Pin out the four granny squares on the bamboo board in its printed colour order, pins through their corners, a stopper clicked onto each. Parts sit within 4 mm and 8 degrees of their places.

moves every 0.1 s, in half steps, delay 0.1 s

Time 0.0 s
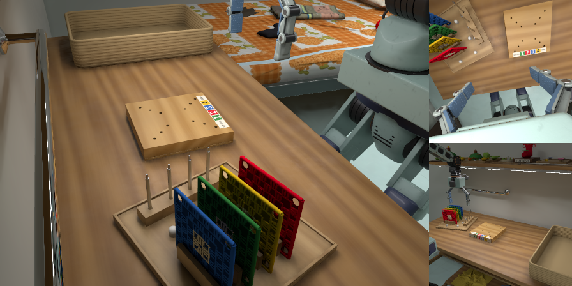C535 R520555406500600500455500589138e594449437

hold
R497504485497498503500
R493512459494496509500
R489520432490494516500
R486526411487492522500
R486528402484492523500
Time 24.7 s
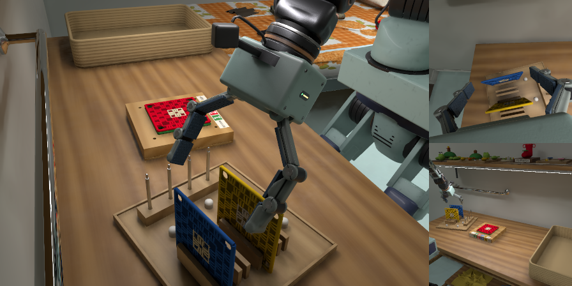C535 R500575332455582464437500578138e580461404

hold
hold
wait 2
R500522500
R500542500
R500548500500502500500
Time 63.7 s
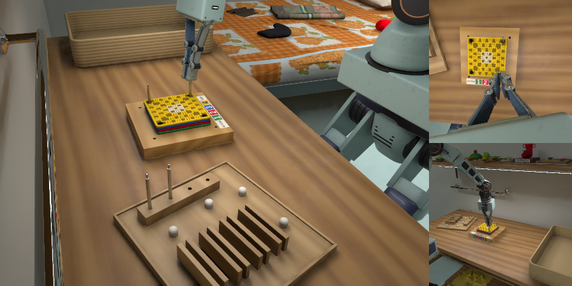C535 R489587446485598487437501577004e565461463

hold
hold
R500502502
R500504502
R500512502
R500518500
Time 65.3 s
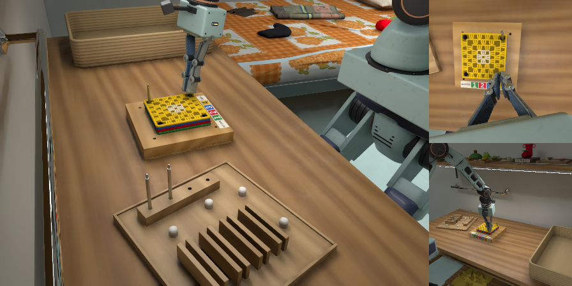C535 R489595447484598487437500577004e561463464

R500504500500500500518
R500502500
hold
hold
hold
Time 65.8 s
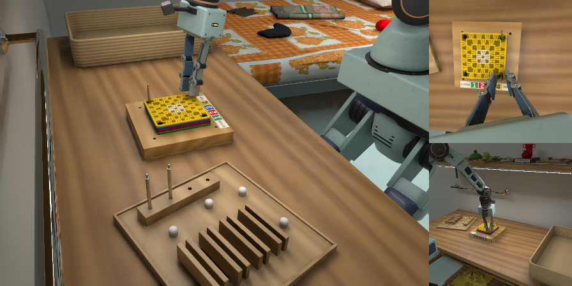C535 R489595447484598487437500577024e561463464

hold
R500472500
R501444496
R505432477
R507436450500500502500
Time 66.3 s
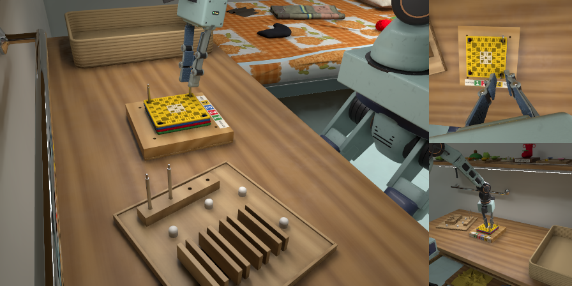C535 R489585445484598487437500577024e567459461

R510448422497500503500
R512464402497500503500
R510478394497500503500
R505482388495500503500
R501490389495500503500
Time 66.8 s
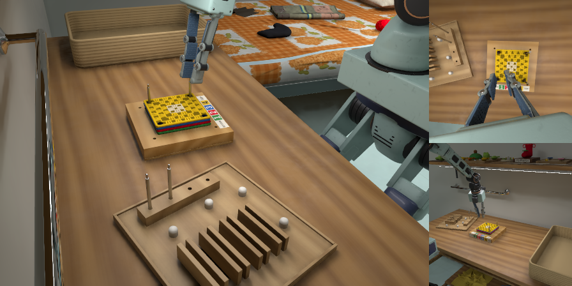C535 R492576422481597485437499578024e573455452

R497496388495500505500
R497504390495500505500
R493508390495500505500
R488518391495500505500
R486524392
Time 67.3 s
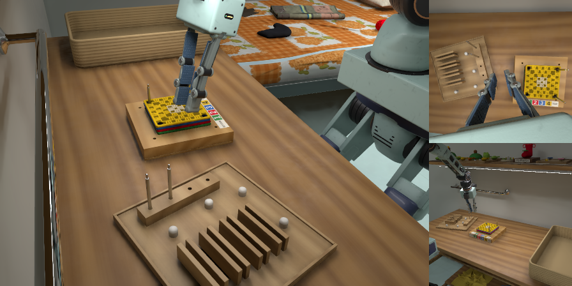C535 R490577389476595481437500578024e566458440

R483530396495500503500
R481532403495500505500
R483530424
R487524442497500503500
R491514469
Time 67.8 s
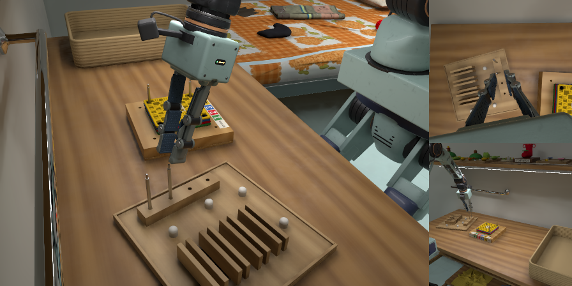C535 R486585365474594479437500578024e556465426

hold
hold
hold
hold
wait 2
R500518500
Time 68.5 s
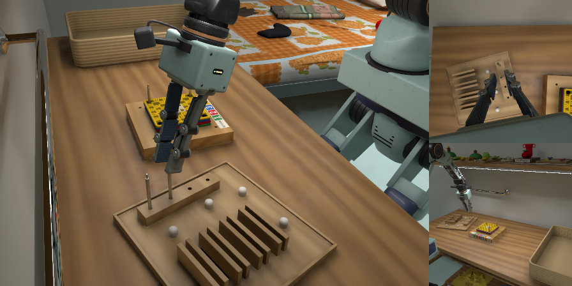C535 R485585364473594478437500578024e556466426

R498534500e481514494
R499540498e479518491
R500534498502500500500e484516490
R502522500e492508492
R500506500e497502497
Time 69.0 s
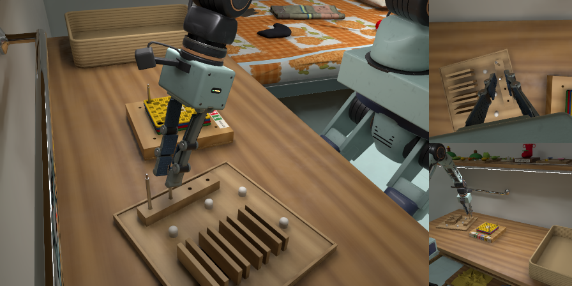C535 R485593364474594479437500578024e552469424

hold
hold
R500500500500500500476
hold
hold
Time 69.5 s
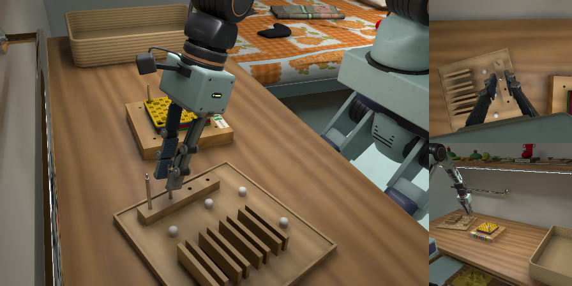C535 R485594364473594479437499578016e551469424

hold
hold
hold
R500498500
R500490500
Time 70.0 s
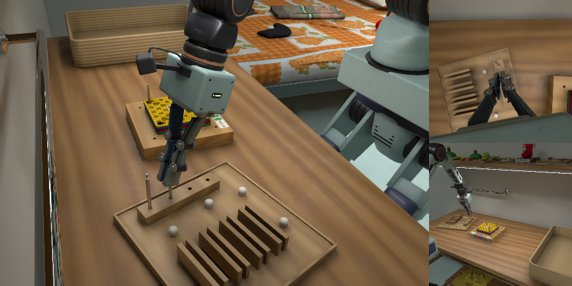C535 R485594364473594479437499578004e551469424

R500478500
R500470500
R500464502
R497466514
R495470530
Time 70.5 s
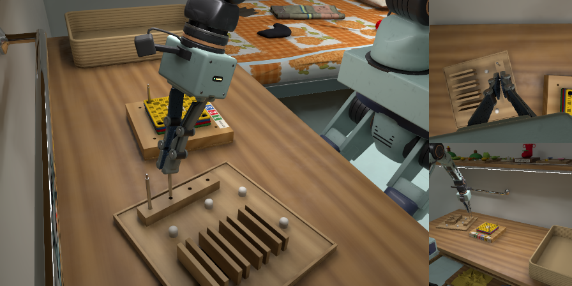C535 R485586365473594479437499578004e555466427

R490480561
R483490591
R480492602
R482488605
R482482603500500500500
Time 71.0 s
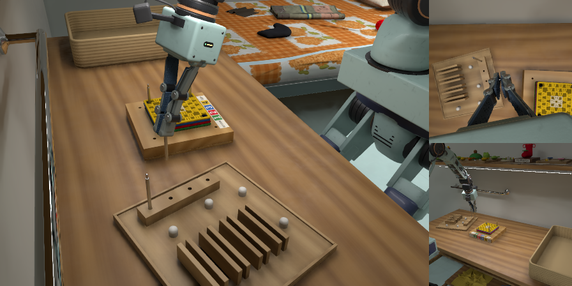C535 R481582385473594479437500578004e557463438

R482480603
R481478600
R483480592500500500500
R489502565
R494526536
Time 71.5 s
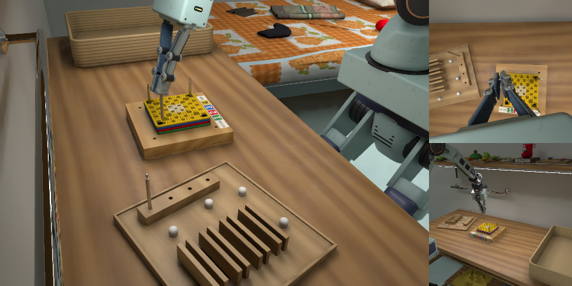C535 R477577412473594478437500578004e562461453

R497524512
hold
hold
R500500500
hold
hold
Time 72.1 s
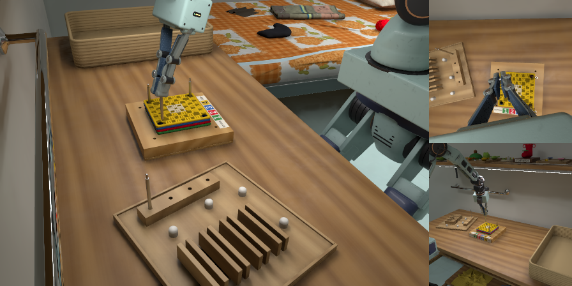C535 R476581414473594479437500578004e560462455

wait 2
R496504499
R492510498
R495518497
R499526498
R500528500
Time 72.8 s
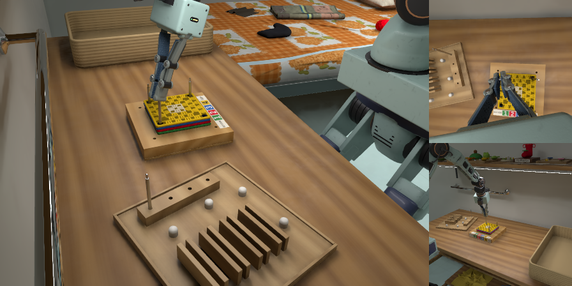C535 R475584414474594478437500578004e558463455

R500524502
R500514500
hold
hold
hold
R501502502
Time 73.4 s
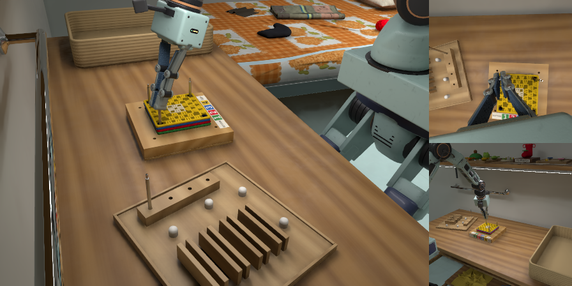C535 R475588414473594479437500578004e555465455

R501506502
R500512500
R500516500
R500514500
R500508500500500498500
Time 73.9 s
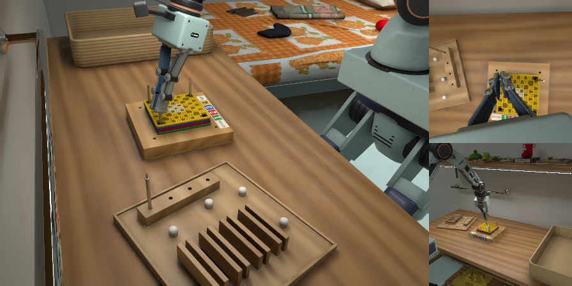C535 R475590414473594478437500578004e554466455

hold
hold
R502516500
R502526500
R504532501
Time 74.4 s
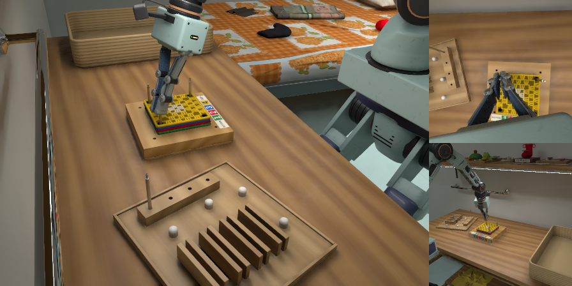C535 R475592414474594479437500578004e553467455

R504530501500500498500
R504522501
hold
R502508500
R500506500500500498518
R500504500
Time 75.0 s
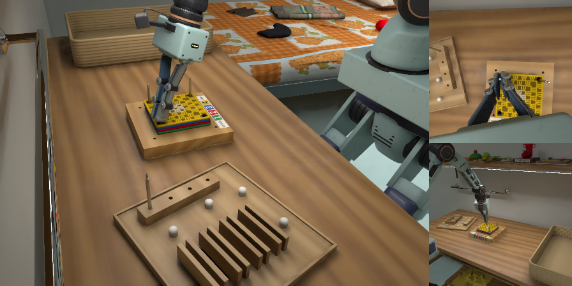C535 R475595414474594479437500578004e551468455

hold
hold
hold
hold
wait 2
R500472502
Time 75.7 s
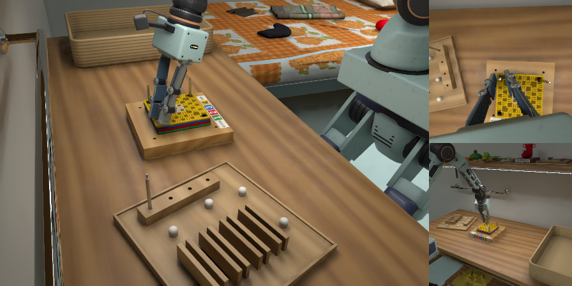C535 R475595414474594479437500578024e551468455

R500444498
R505428481500500502500
R508426459
R512438431498500501500
R513456407497500503500
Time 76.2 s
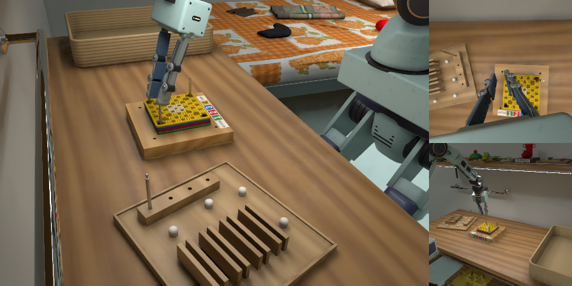C535 R476579408473594478437500578024e559462453

R510480396497500503500
R505496390497500503500
R502510392497500503500
R502522394497500503500
R499532397
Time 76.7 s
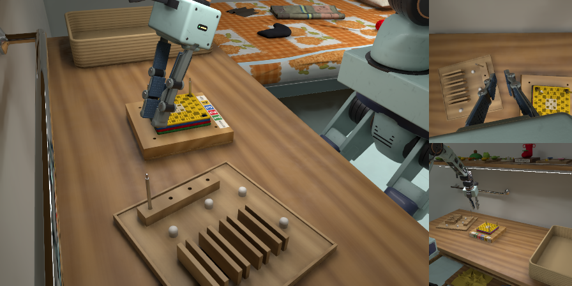C535 R478578376470592476437500578024e558463435

R495536405498500501500
R496536419
R497528442497500503500
R499516469
hold
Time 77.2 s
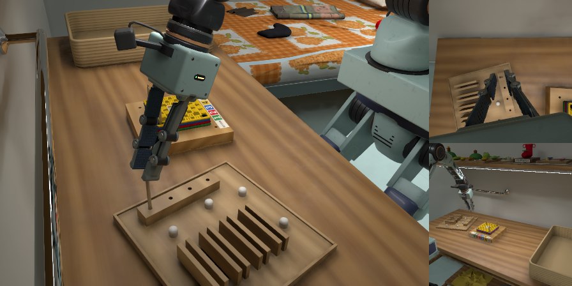C535 R478585358468591475437500578024e552469422

hold
hold
hold
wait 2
R500516500500498498500
R498534500
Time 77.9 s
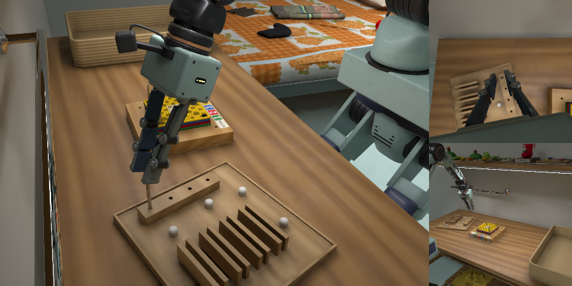C535 R478585358468591475437500578024e552469423

R498540500
R500534500e484516496
R500520500
hold
hold
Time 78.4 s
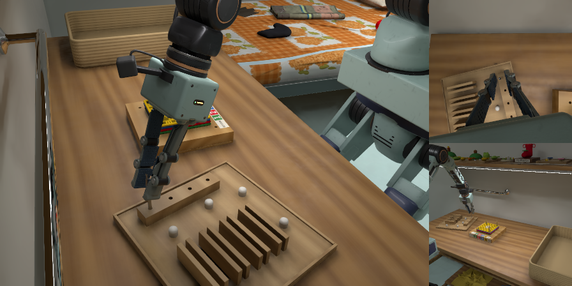C535 R477594358469592474437500577024e548473421

R502500500
R502500500500500500476
hold
hold
hold
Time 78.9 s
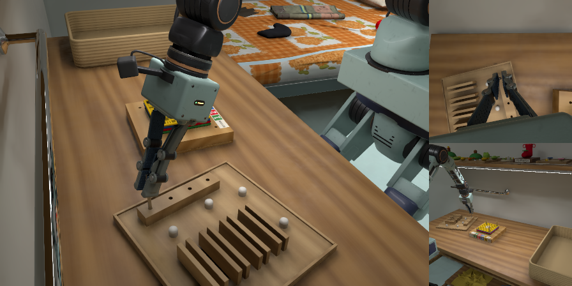C535 R478594358469592475437500577005e548473421

hold
hold
R500498500
R500490500
R500478500
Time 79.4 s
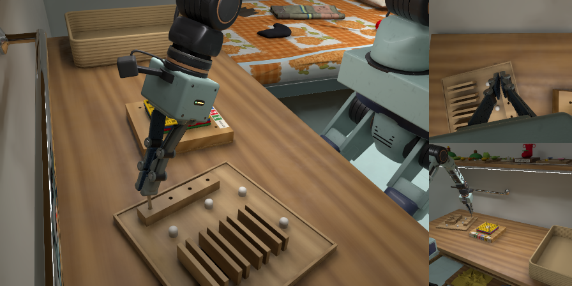C535 R478593358469592474437500577004e549473422

R500470500
R500466502
R504466511
R508468527
R518482554
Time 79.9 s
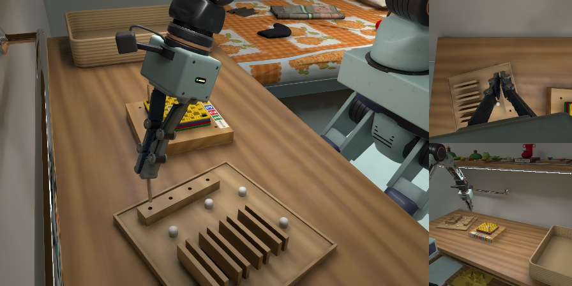C535 R478585359469592474437500577004e552469424

R525494580
R530498593
R531494597
R529492595
R531490595
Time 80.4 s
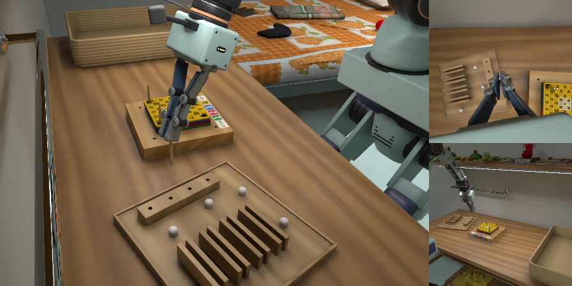C535 R486582385469591474437500577004e562460441

R531488595
R530488593500500500500
R529486595
R529484595
R530484593
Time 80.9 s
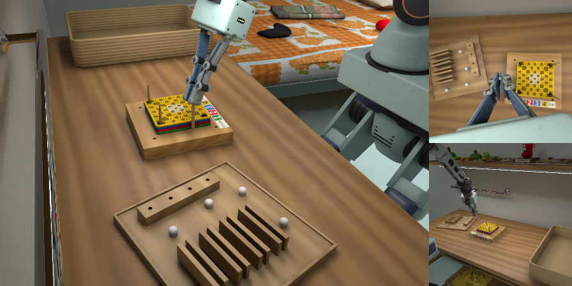C535 R495579410468591474437500577004e575455456

R527488586
R519508560
R509528533
R502524511
R501508502
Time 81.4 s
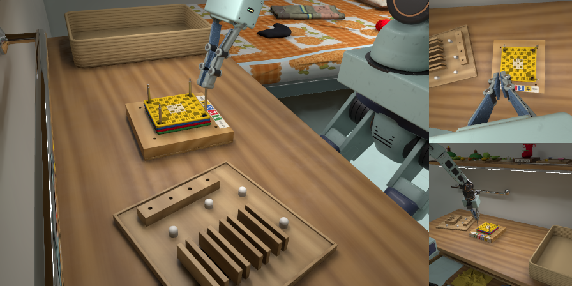C535 R499581424469591474437501577004e580454463

hold
R500500500
hold
hold
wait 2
R496502499502502499500
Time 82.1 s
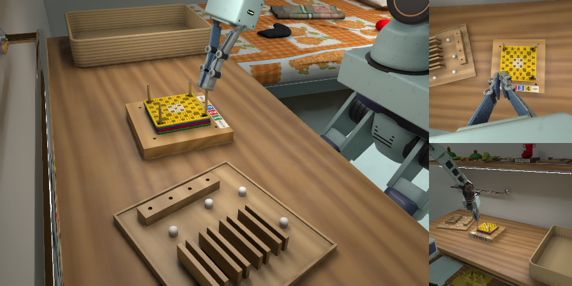C535 R499581424469591474437500577004e580454462

R493506496
R493516496
R498524501
R500528500
R500524500
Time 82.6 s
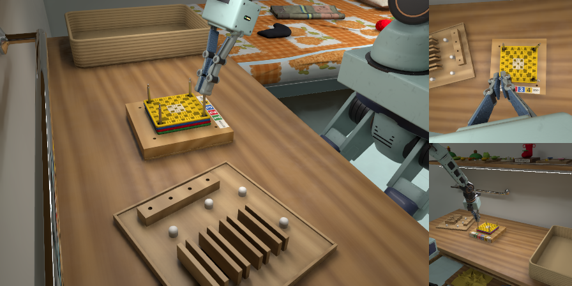C535 R498584424469592475437500578004e576456462

R500514500
hold
hold
hold
R502502500
R502506500
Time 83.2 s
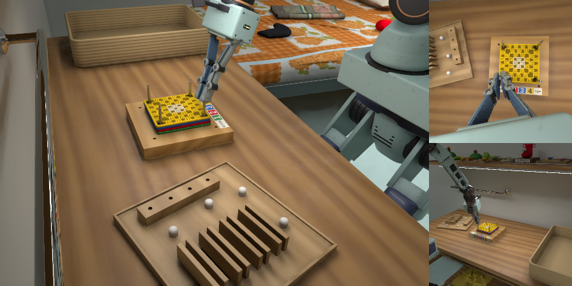C535 R498588423469592475437500578004e573457462

R502512500
R502518500
hold
R500506500
R500504500
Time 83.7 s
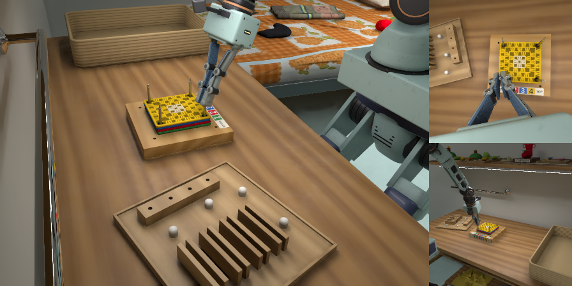C535 R499590424469592475437500578004e571458463

hold
R500506500500500498500
R500514500
R502524500
R502528499
R504526499
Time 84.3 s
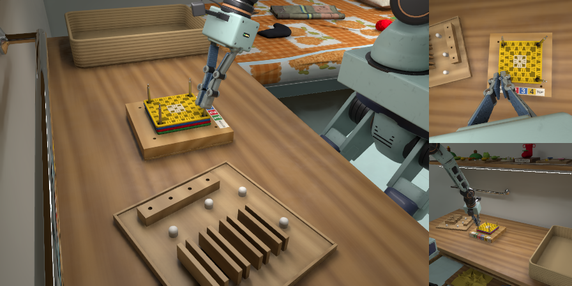C535 R499593424469592475437500578004e568459463

R504518499500500498500
R502510500
R502508500
R500506500500500498518
hold
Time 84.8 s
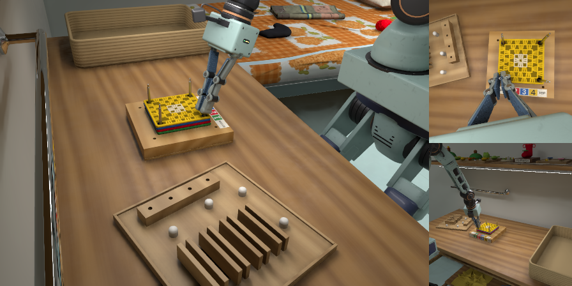C535 R499595423469592475437500578004e567459463

R498500500
hold
hold
hold
R500474500
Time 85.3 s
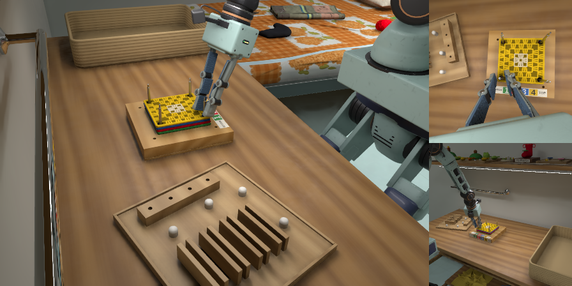C535 R499595424470592476437500578024e567460462

R502446499
R516432491
R532432479
R548454452500500498500e562472461
R558482425502498499500e542480452
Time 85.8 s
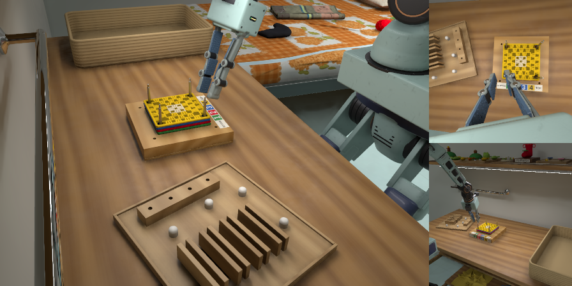C535 R503580420470592476438500578024e584452456

R555504412e519490451
R552514407501500496500
R544522406
R541526405e470506469
R539528402500498498500e463510467
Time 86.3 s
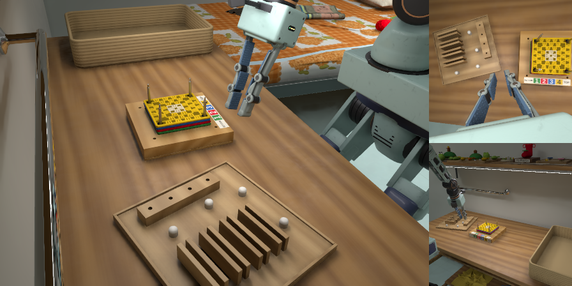C535 R517582396471593478437499578024e584451444

R536530408e461514456
R534532407e461516448
R534534407499500498500
R534534407
R534536407
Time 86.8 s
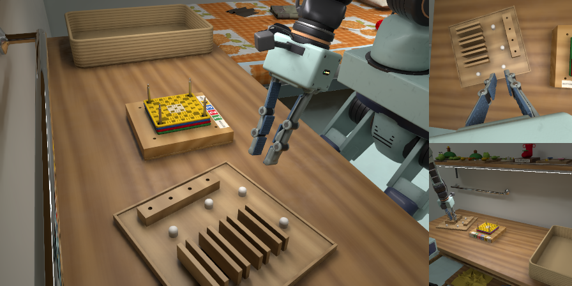C535 R526590373473594478437500577024e575454432

R529532418500500500500
R521524437
R512512464
hold
R500500500
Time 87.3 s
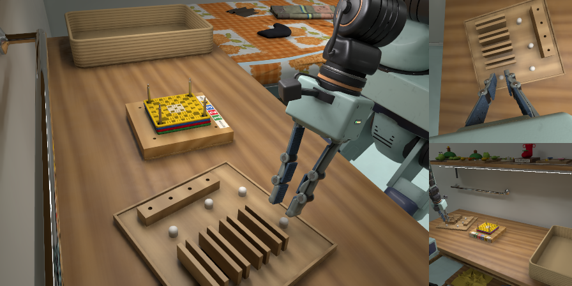C535 R532598354473594479437499577024e572460415

hold
R500500500500500498500
hold
R500500500
hold
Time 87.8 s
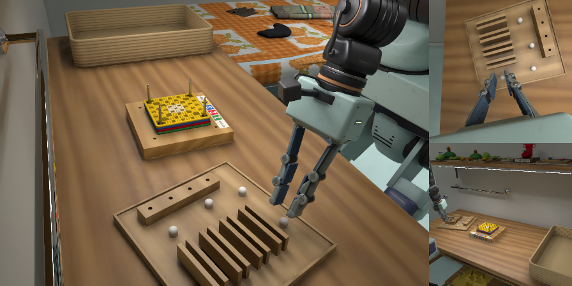C535 R532597355474594479437500578024e572460416

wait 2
R500506500
R498514500
R498524500
R500532500
R502534500
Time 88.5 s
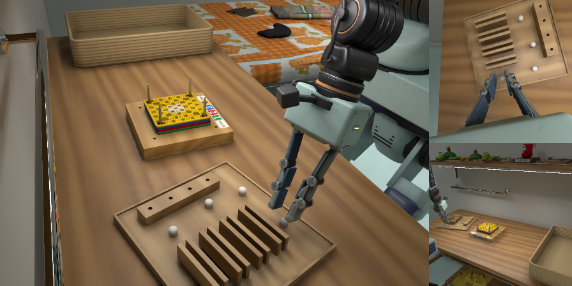C535 R532601355474594479437500578024e571462411

R500530500
R500516500
R500506500
hold
hold
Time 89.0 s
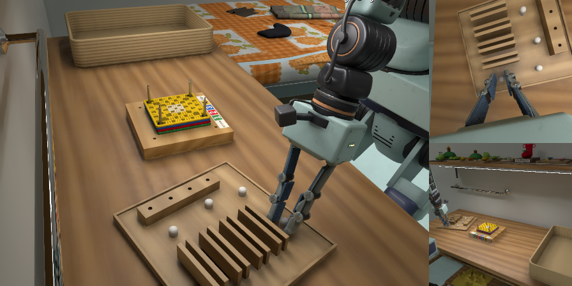C535 R532606354474594478437500578024e572464406

R500500500500500500476
hold
hold
hold
hold
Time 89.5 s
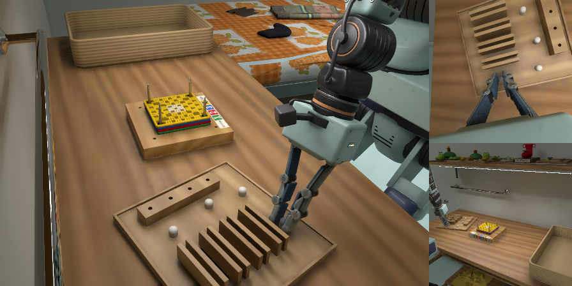C535 R532606355474594478437500578014e572464406

hold
R500494500
R500474500
R498452501
R489442514
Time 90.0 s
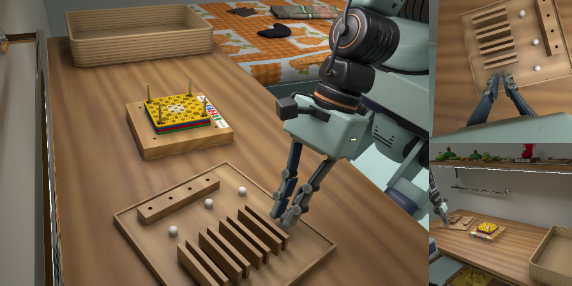C535 R532603354473594479437500578013e572462409

R477444530
R459466552
R443486571
R435492577
R434488581
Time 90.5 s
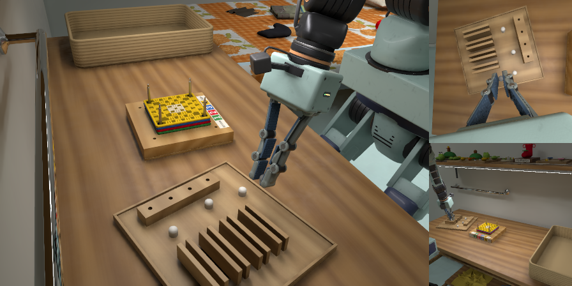C535 R520592369474594478437501577013e569457430

R434486583
R434484581
R434482581501502502500
R436482580e488508569
R434480581e487512575
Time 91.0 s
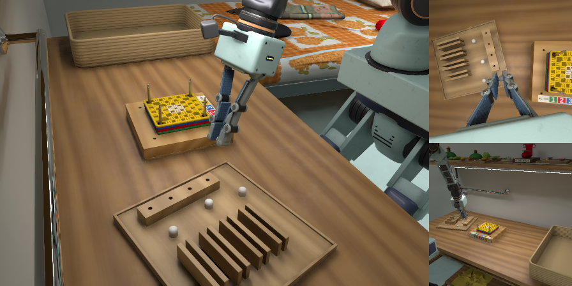C535 R503588391473594479437500578013e565459449

R434478581e490514570
R436478580e493514564
R436476580
R436476580
R439476578
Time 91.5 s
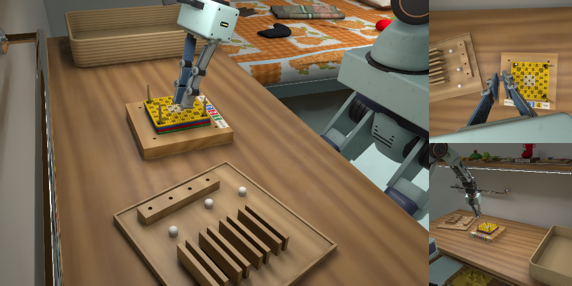C535 R485582413474594479437500578013e562463467

R439476578
R436474580
R439476576
R442480573
R459502552
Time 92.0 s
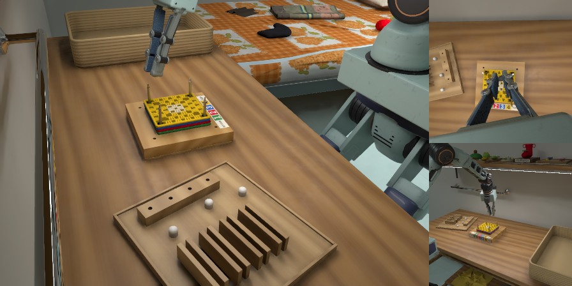C535 R469575434474594478437500578013e560470479

R479524528e483524521
R491522510e491514512
Re497504503
hold
hold
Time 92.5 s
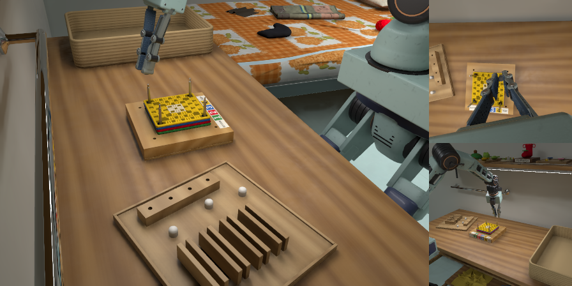C535 R466579437473594479437500578013e557473482

hold
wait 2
R500514498
R501528494499500498500
R501528496
R500518498
